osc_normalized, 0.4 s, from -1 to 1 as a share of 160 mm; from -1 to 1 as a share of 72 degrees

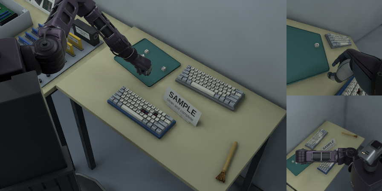R 227 -535 70, 0 1 -100, -45 -89 -1, 11, tips 12 23 104, 13 57 106, 5 37 60, -8 34 54, -18 32 49. Base. Camera -845 -168 1260, 61 -21 -76, -35 -94 -2

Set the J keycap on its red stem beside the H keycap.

[0.660, -0.292, -0.012, 0.000, -0.002, 0.379, 0.72, 0.000, 0.000, 0.000, 0.000, 0.000, 0.000, 0.000, -0.001, 0.006, 0.000, -0.003, 0.007, 0.002, -0.001, 0.006, 0.000, 0.000, 0.000]
